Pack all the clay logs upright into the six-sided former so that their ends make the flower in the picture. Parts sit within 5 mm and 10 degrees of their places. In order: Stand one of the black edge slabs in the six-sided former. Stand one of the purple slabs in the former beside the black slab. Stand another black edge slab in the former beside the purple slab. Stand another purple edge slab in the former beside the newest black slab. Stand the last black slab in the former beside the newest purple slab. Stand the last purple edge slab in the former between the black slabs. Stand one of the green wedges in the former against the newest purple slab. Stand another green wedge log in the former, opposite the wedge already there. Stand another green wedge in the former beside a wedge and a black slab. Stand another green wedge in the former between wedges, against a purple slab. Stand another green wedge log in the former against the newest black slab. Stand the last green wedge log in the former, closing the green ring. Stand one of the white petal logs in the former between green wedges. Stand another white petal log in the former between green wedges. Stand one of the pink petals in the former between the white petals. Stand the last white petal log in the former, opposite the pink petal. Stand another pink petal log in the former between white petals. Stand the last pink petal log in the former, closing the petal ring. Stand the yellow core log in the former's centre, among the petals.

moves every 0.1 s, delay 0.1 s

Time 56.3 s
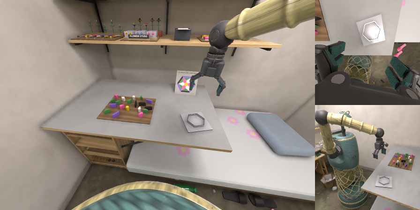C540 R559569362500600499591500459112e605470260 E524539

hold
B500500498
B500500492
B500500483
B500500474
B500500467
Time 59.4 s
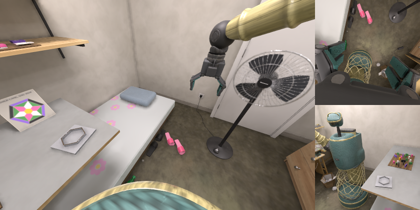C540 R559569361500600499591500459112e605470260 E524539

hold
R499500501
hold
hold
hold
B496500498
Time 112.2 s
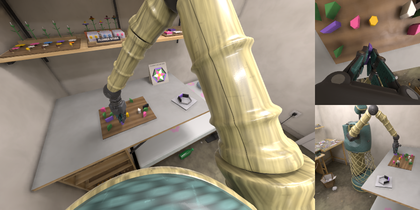C545 R447639362500600500600500495009e522490336 E490544

R547499523500484499500e551504517
R547499523500484499500e550505514
R548498524500484500500e551505511
R549498524500484500500e551505510
R549499523500484499500e551507508
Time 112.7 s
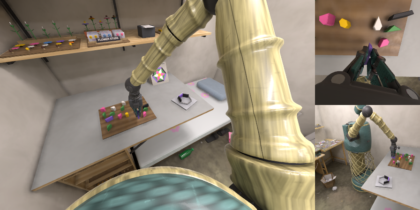C545 R470638373499600500598501522009e545492343 E490544

R548499523501485499500e550509506
R548498523501485499500e551510504
R548498523500484499500
R548499523500484499500
R548499524500484499500e548513497
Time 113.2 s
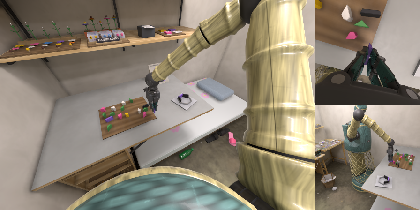C545 R496638386500600500587500550009e573498346 E490544

R547497523500484500500e548515496
R547498523501484500500e546515495
R548498523501485499500e543515494
R547499523500485499500e540516493
R547499523500484499500e538516492
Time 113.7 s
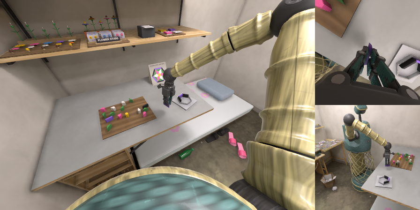C545 R525637400499600500565501576009e604508343 E490544

R548499523501484499500e536517491
R547498523501484499500e534517490
R546498522500485499500e531517491
R542500520500486499500
R536503518500488499500
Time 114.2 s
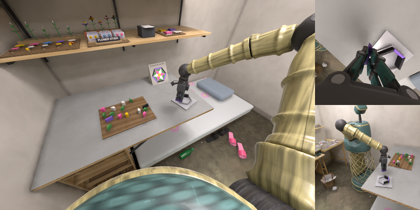C545 R548636411500600500543500591009e620516339 E490544

R523506512500492499500
R512508506501496500500
R504507502501498500500
hold
R499501499
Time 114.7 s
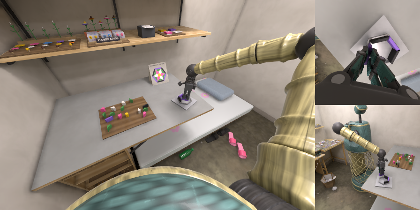C545 R560640417500600500529500596009e625521338 E490544

hold
R498500500
hold
hold
hold
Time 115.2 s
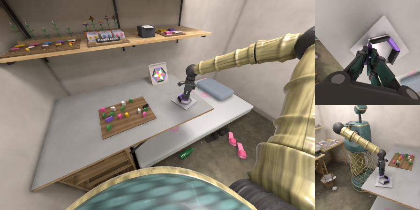C545 R560640417500600500530500596009e625521338 E490544

hold
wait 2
R499498499
hold
hold
R500500500
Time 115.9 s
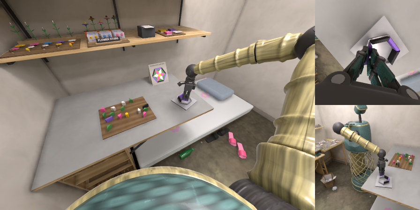C545 R559640417500600500530500595009e625521338 E490544

R501500500
R501500500499500500500
R500501500498500500500
R499503501498500500500
R499505501
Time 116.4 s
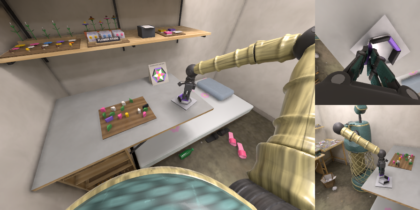C545 R560641417500600498530502596009e625521338 E490544

R499506501e501507503
R499507501500499500500e500506503
R499509502e498505504
R499510501e498505504
R499511499
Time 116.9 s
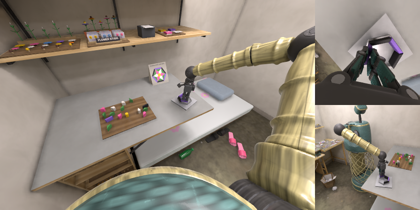C545 R560645418500600497529503596009e624524340 E490544

R499510499
R499509498501501500500
R500506499
R500502499
hold
